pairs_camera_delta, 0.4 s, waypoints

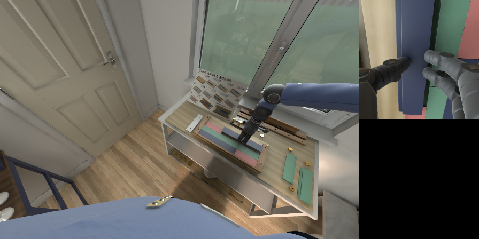R 419 123 799, 0 64 76, -60 61 -51, 22, tips 0 -27 177, 15 17 178, -15 17 178. Base. Camera 1513, -1 -65 -76

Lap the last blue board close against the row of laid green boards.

position x=-2 y=+0 z=+0 rotation rx=-0.1 ry=-0.2 rz=-0.5 grip=-15 thumb thumb_x=+0 thumb_y=+12 thumb_z=-4 index index_x=+0 index_y=-8 index_z=-3 middle middle_x=+0 middle_y=-8 middle_z=-3 | base forward=+0 left=+0 turn_left=+0.0
